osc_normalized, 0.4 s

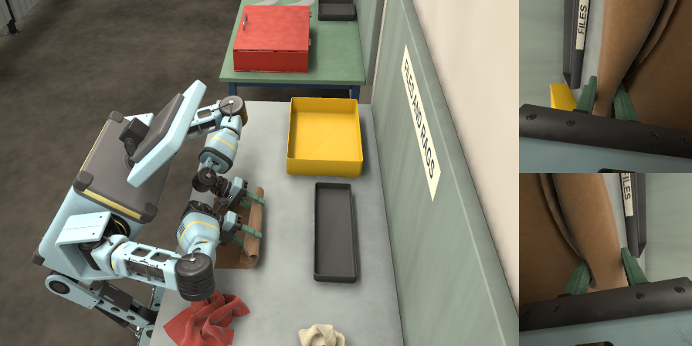R 503 -83 44, 87 0 -49, 49 1 87, 45. L 505 81 41, 87 0 -50, -50 0 -87, 26. Base. Camera 650 -1172 1276, -8 75 -65, 100 9 -3

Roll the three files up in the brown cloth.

[0.034, 0.001, 0.010, 0.007, -0.202, 0.000, 0.29, 0.040, 0.002, 0.004, -0.001, -0.194, 0.000, 0.63, 0.000, 0.000, 0.000]
